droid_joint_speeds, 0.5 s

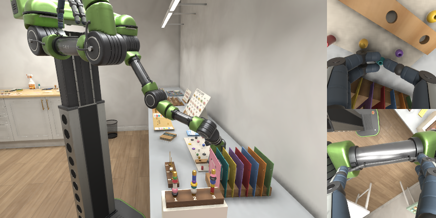R joints -2 78 129 -2 113 1, 267 -211 1560, 0 0 -100, 100 0 0, 126, tips 0 -75 146, 12 74 147, -12 74 147. L joints -2 31 48 -40 -63 -95, 684 257 872, 10 -4 -99, 39 92 0, 4, tips 0 11 129, 12 -10 131, -12 -10 131. Torso joints 762. Base. Camera 983 -590 1437, -59 76 -27, 79 61 -1

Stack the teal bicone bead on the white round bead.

[0.00, 0.00, 0.00, 0.00, 0.00, 0.00, 0.00, 0.000, 0.000, 0.000, 0.000, 0.000, 0.000, 0.000, 0.000, 0.000, -0.13, -0.32, 0.81, 0.12, -0.39, -0.32, 1.00, 0.000, 0.000, 0.000, 0.000, 0.000, 0.000, 0.000, 0.000, 0.000, 0.000, 0.000, 0.000, 0.000]
